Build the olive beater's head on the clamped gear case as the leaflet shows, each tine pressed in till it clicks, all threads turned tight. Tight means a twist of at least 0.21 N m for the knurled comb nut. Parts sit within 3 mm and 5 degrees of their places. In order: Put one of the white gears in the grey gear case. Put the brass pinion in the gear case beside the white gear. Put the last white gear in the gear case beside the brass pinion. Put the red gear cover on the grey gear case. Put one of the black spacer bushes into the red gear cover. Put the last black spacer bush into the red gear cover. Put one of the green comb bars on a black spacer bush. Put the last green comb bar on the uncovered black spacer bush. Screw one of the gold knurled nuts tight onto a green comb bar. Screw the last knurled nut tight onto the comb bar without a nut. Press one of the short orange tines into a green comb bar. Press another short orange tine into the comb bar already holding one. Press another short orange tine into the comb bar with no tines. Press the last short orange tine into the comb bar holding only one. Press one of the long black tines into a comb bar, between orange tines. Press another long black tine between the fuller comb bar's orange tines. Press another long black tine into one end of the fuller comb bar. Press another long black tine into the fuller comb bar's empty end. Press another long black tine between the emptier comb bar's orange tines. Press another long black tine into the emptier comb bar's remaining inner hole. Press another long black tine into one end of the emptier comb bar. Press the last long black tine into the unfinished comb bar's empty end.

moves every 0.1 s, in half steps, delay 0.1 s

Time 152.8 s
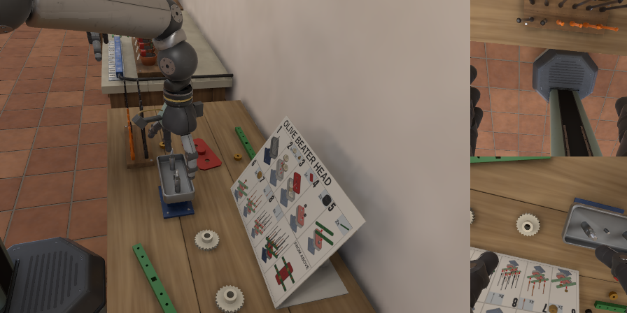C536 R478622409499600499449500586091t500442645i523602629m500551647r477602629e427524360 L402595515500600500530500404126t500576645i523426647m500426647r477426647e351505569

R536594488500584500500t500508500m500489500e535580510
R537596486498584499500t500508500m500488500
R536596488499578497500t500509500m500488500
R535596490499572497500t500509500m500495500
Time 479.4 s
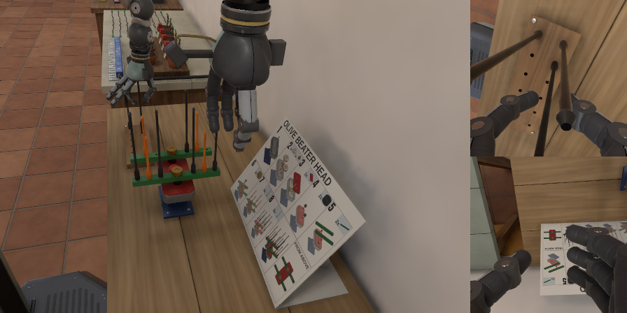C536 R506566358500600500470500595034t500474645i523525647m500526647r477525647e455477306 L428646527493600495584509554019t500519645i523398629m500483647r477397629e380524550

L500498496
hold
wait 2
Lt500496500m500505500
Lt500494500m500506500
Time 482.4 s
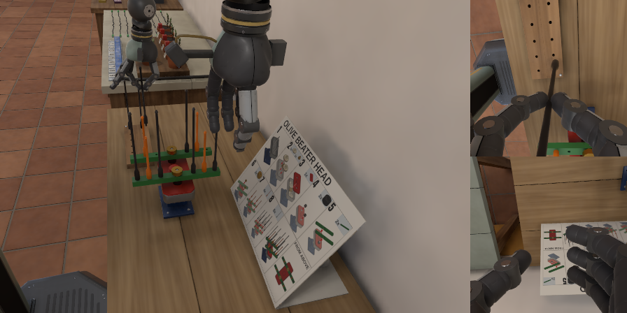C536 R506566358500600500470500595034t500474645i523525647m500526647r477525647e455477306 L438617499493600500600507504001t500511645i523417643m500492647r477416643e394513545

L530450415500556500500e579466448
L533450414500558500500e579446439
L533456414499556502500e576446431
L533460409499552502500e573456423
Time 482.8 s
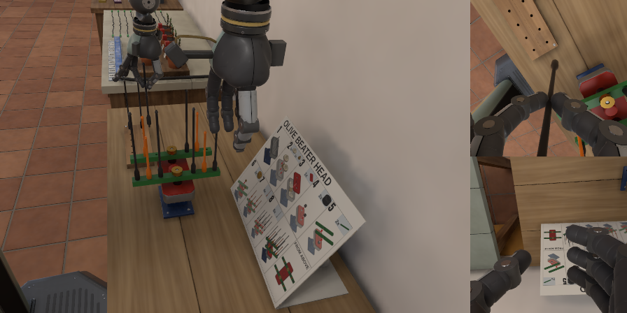C536 R506566358500600500470500595034t500474645i523525647m500526647r477525647e455477306 L445606480493600503592507462001t500511645i523418644m500492647r477416643e411504534

L532468407499548502500e571454412
L529480408499542502500e566466409
L526492415500534500500e556484418
L518506427500524500500
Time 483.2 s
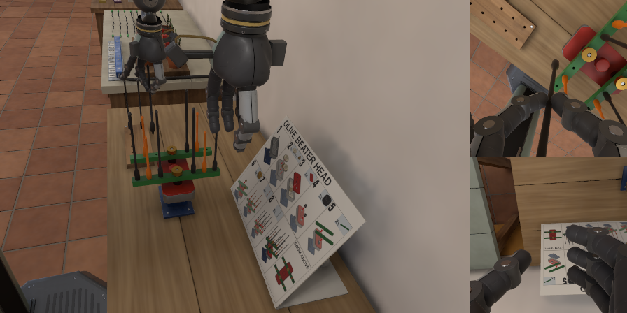C536 R506566357500600500470500595034t500474645i523525647m500526647r477525647e455477306 L452601460493600506574509433001t500511645i523418644m500492647r477416643e426494516

L512516450500514500500
L505524474498506499500
L500520491498502499500
L496510498
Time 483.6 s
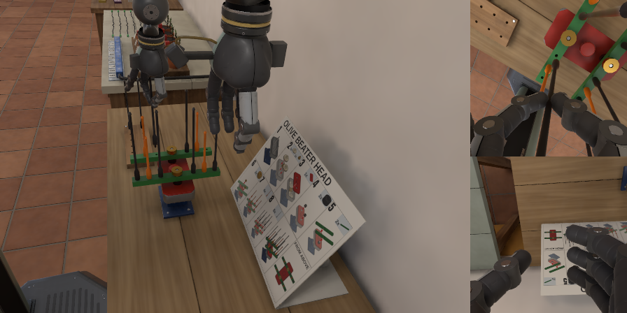C536 R506566357500600500470500595034t500474645i523525647m500526647r477525647e455477306 L455605450494600507567509426001t500511645i523418644m500492647r477416643e433496505

hold
hold
hold
hold
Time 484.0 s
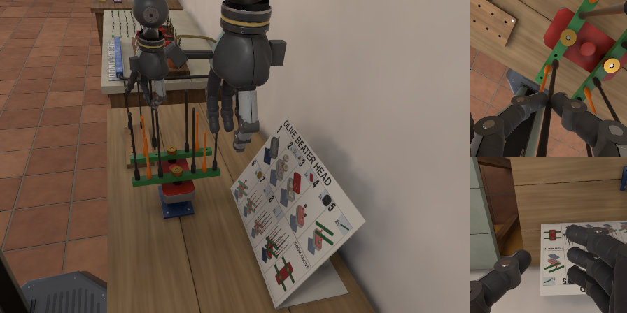C536 R506566357500600500470500595034t500474645i523525647m500526647r477525647e455477306 L455605450494600506567509426001t500511645i523418644m500492647r477416643e434497504

hold
L497500505
hold
hold
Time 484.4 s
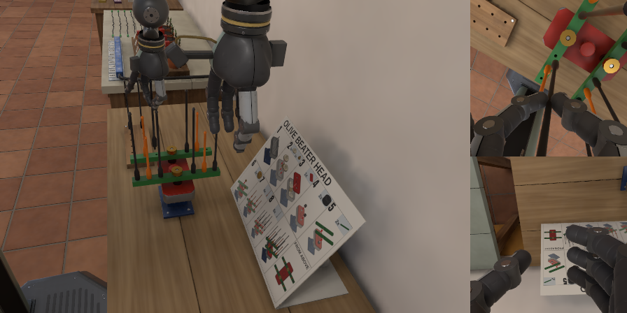C536 R506566357500600500470500595034t500474645i523525647m500526647r477525647e455477306 L455606450494600506567509426001t500511645i523418644m500492647r477416643e434497505

hold
hold
L498506504
L501514507
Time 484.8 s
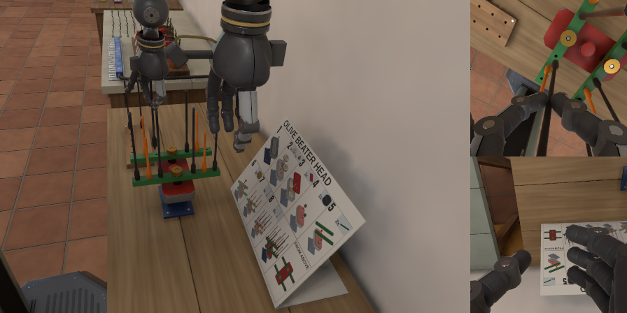C536 R506566357500600500470500595034t500474645i523525647m500526647r477525647e455477306 L455606450494600506567509426001t500511645i523418644m500492647r477416643e434498505

L501518507
L498518504
L497514501
L497510501
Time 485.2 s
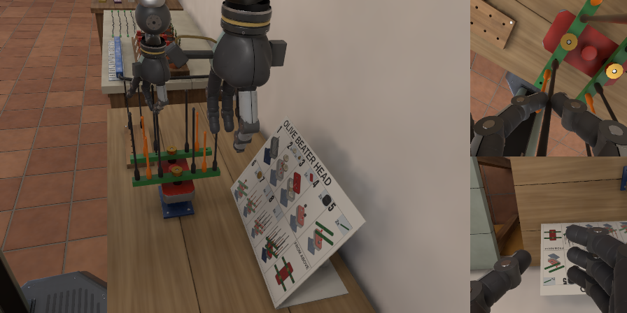C536 R506566357500600500470500595034t500474645i523525647m500526647r477525647e455477306 L456610451494600506567509427001t500511645i523418644m500492647r477416643e434500505

L497510501
L496512500
L497508503
L497502503
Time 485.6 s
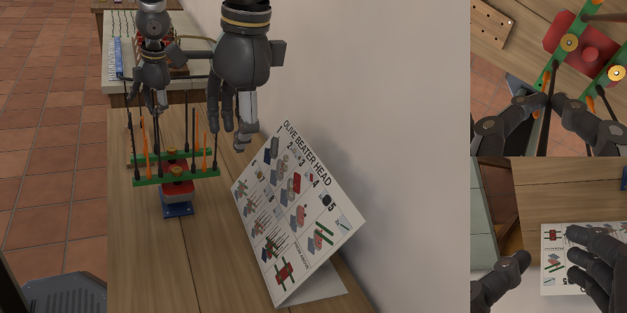C536 R506566357500600500470500595034t500474645i523525647m500526647r477525647e455477306 L456612451494600506567509426001t500511645i523418644m500492647r477416643e435502504

hold
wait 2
L497500501t500495497i500501500m500509496r500497498
Lt500498499m500503499r500499499
L497502501t500501500i500499500m500499500r500499500
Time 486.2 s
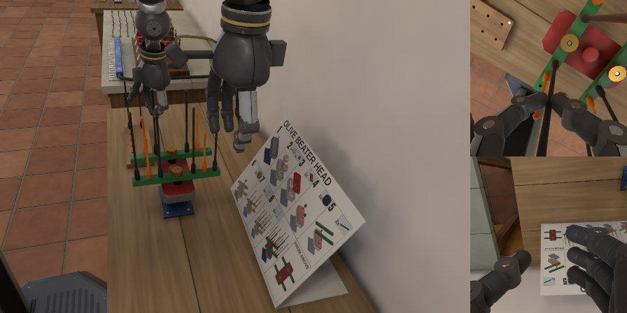C536 R506566357500600500470500595034t500474645i523525647m500526647r477525647e455477306 L456613451494600506567509427001t500511645i523419644m500492647r477416643e435502504

L497506501i500499500
L496514500495500496500t500501500m500499500r500498499
L494520499491500491500t500501500
L491522500491500491500t500504500i500497498m500496500r500496498
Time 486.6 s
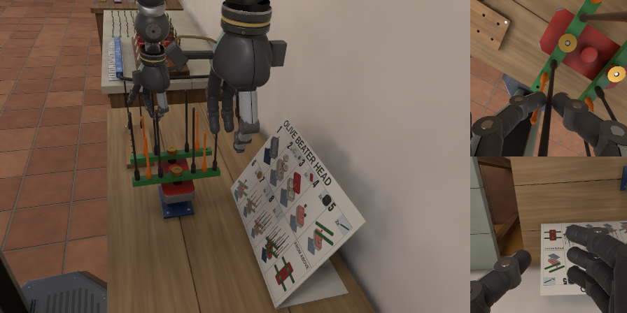C536 R506566357500600500470500595034t500474645i523525647m500526647r477525647e455477306 L456616451497600503567505426005t500513645i523418644m500490647r477415643e434505507

L493520501494500493500t500507500i500491494m500493500r500492495
L496518500t500506500i500486490m500493500r500493496
L498516499498500499500i500485490r500489492
L498518499i500488492r500493495
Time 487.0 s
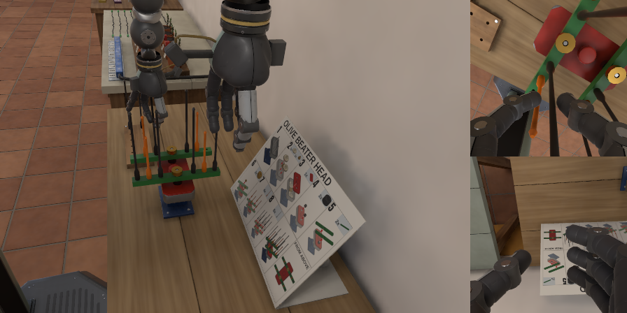C536 R506566358500600500470500595034t500474645i523525647m500526647r477525647e455477306 L455620451500600501568501426016t500518645i523409638m500484647r477410639e433507508

L497520503i500492494r500492494
L494522504r500493494
L494524504500500500500i500497497
L495526502
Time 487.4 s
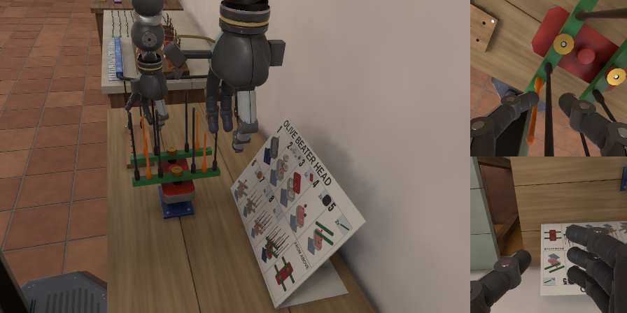C536 R505566357500600500470500595034t500474645i523525647m500526647r477525647e455477306 L455621450500600499568499426018t500519645i523400631m500483647r477401633e433509509

Lr500496496
Li500497497
hold
L492520503m500499500
L492500503
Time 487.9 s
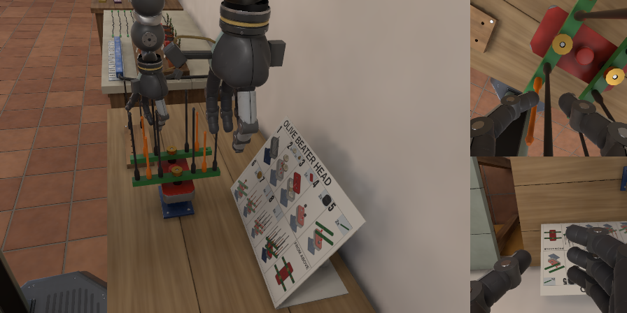C536 R506566357500600500470500595034t500474645i523525647m500526647r477525647e456477306 L456621450501600499567499426018t500519645i523400631m500483647r477401632e433509509

L495472502
L496432500e494446499
L496398500e485430509
L494394499e481430509
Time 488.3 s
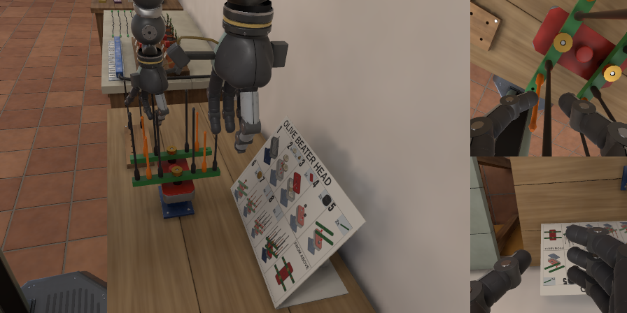C536 R506566358500600500470500595034t500474645i523525647m500526647r477525647e455477306 L456614451500600500567500426019t500519645i523400631m500482647r477401632e432504509

L494410504
L492430518
L487450538
L478474567
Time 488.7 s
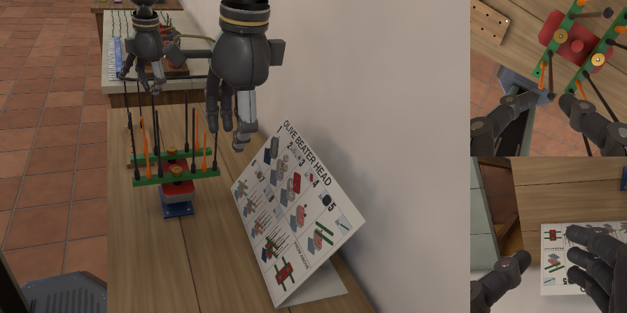C536 R506566357500600500470500595034t500474645i523525647m500526647r477525647e455477306 L454594452500600500567500426019t500519645i523400631m500482647r477401632e427490513

L467490591501500503500
L459502602
L459510604504500502500e434504567
L460518605505500504500e435508560
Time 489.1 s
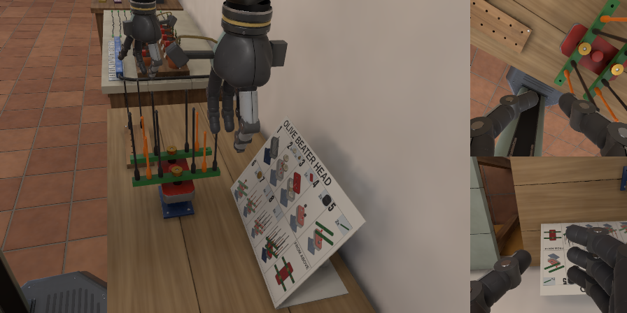C536 R506566358500600500470500595034t500474645i523525647m500526647r477525647e455477306 L449591469499600501567501426019t500519645i523400631m500482647r477401632e415489527

L462524601505500504500e436516554
L465532600505500504500e438524549
L466538599e438526544
L464542598504500502500
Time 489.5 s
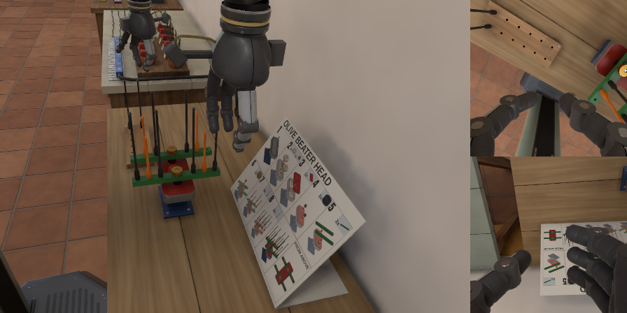C536 R506566357500600500470500595034t500474645i523525647m500526647r477525647e455478306 L441597492496600503567505426019t500519645i523400631m500482647r477401632e399492539

L462544597505500503500
L460542596
L461544594504500502500e436544530
L461546594e435548525
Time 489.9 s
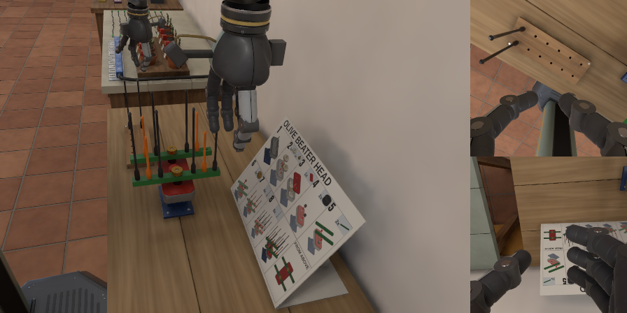C536 R506566358500600500470500595034t500474645i523525647m500526647r477525647e455477306 L434606514495600506567508426019t500519645i523400631m500482647r477401632e385499548

L463550589e441550519
L470552570e457546511
L477560551e477542507
Re503494503 L488574525e502546501
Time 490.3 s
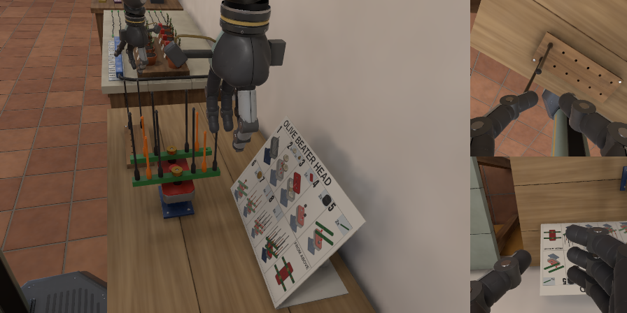C536 R506566358500600500470500595034t500474645i523525647m500526647r477525647e455478306 L426617533494600506567509426019t500519645i523400631m500482647r477401632e371509552

L495588506e522550495
L498586499
L499574497
L497558497
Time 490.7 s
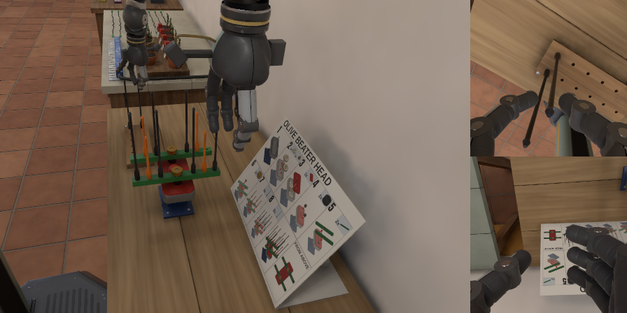C536 R506566358500600500470500595034t500474645i523525647m500526647r477525647e455477306 L425635536494600507567509426019t500519645i523400631m500482647r477401632e373519552

L496540498
L497520501
L498504499
hold
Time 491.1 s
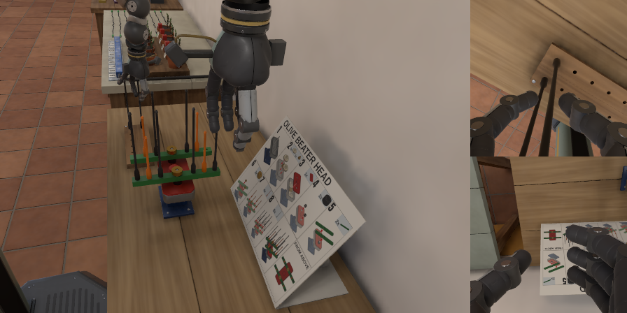C536 R506566358500600500470500595034t500474645i523525647m500526647r477525647e455477306 L425645536494600507567509426019t500519645i523400631m500482647r477401632e377523551

hold
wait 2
L499498497
L500498496
hold
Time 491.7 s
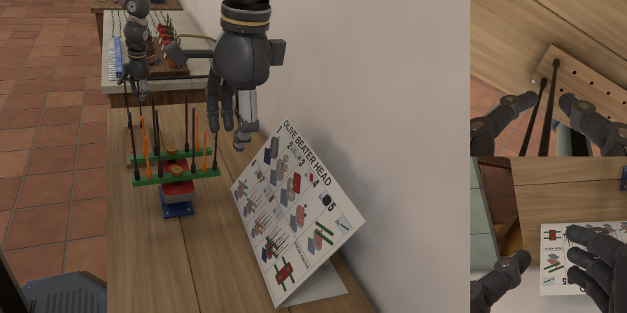C536 R506566358500600500470500595034t500474645i523525647m500526647r477525647e455477306 L425645536494600507567509427019t500519645i523400631m500482647r477401632e377523551

hold
L498498499
hold
Lt500496500i500497498m500505500
L500498500t500495500m500506500
Lt500495500m500506500
L500500500t500495500m500507499
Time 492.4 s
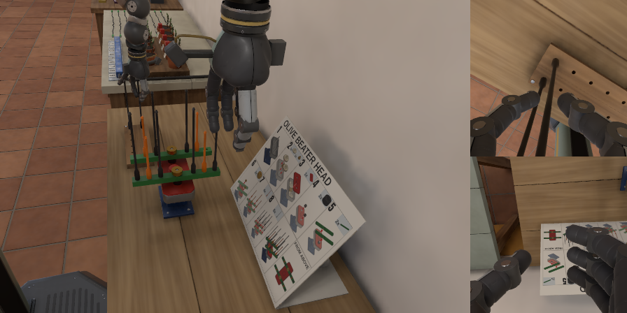C536 R506566358500600500470500595034t500474645i523525647m500526647r477525647e455477306 L425645536494600507567509427014t500517645i523399630m500485647r477401632e377523551

Lt500495500m500507499
Lt500495500
L498488499t500495500m500505500
L498472499t500497499i500501501m500504498r500497497
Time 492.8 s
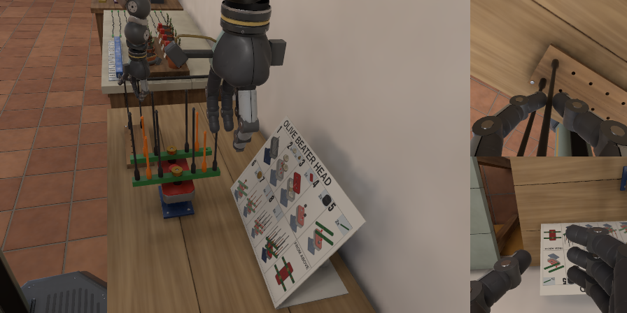C536 R506566358500600500470500595034t500474645i523525647m500526647r477525647e455477306 L426645536494600507567509426003t500512645i523398629m500491647r477401632e377524551

L505454494t500495497i500505504m500510495r500499499
L517440486t500493496i500506505m500512493r500503503
L534434474i500506505m500511494r500506504
L557434458t500492497i500506505m500512495r500506505
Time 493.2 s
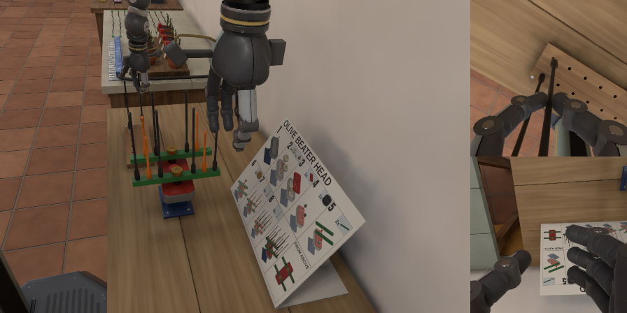C536 R506566358500600500470500595034t500474645i523525647m500526647r477525647e455477306 L427636535495600507567508426001t500512645i523401632m500492646r477403634e375520551

L573438446499502502500i500506505r500506504e578476479
L580444442i500507505r500507504e583474472
L579450444502504501500i500507504r500506504e584478470
L580450442i500506504r500506504e584480462
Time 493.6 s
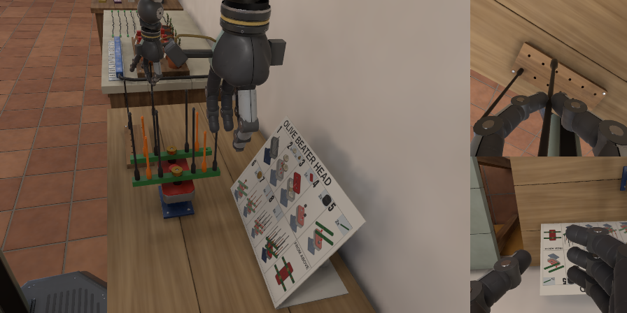C536 R506566358500600500470500595034t500474645i523525647m500526647r477525647e455477306 L442623524494600506567509426001t500511645i523407637m500492646r477410639e388515548

L579454439500504500500i500506504r500506503e581480458
L579456437i500507504r500503502e587466445
L577460434500504500500i500504502e582464441
L574462426r500502501e578464435
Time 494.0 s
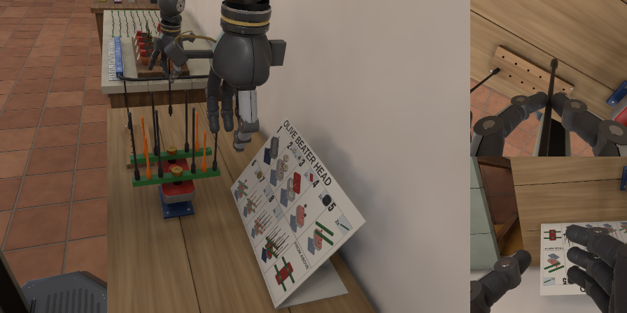C536 R506566358500600500470500595034t500474645i523525647m500526647r477525647e455477306 L459613511494600507564509424001t500511645i523415642m500492646r477417643e406509538

L566468418500504500500i500502501r500501500e574472431
L560468413e569478426
L551472409500504500500i500503501r500501500e564484424
L548472405r500502501e557474419
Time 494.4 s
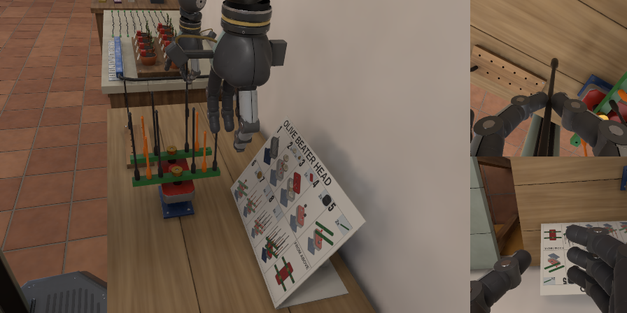C536 R506566358500600500470500595034t500474645i523525647m500526647r477525647e455477306 L475606494494600507562509422001t500511645i523418644m500492646r477418644e422503524

L546474405499502497500e552476416
L543478406i500502501r500503501
L538488412
L530502426
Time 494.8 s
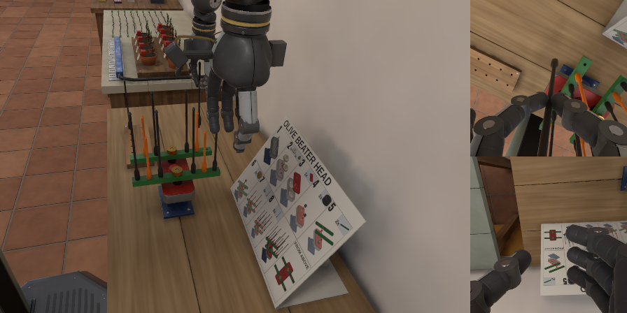C536 R506566357500600500470500595034t500474645i523525647m500526647r477525647e455477306 L485601473495600507561509421001t500511645i523421644m500492646r477420644e433498506

L521516450
L511526472
L502522490
L498510499
